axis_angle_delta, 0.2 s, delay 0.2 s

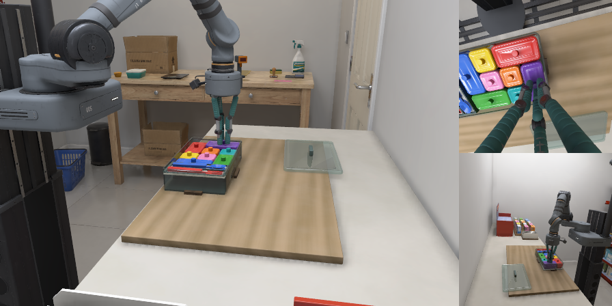R 428 230 79, 0 0 -100, -51 86 0, 11. Base. Camera 644 -830 409, -17 93 -33, 98 18 0

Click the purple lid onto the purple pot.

position: 0.0 0.0 -0.6; rotation: 0.80 -0.58 0.16 0.1; gripper: 0.0
base: 0.0 0.0 0.0
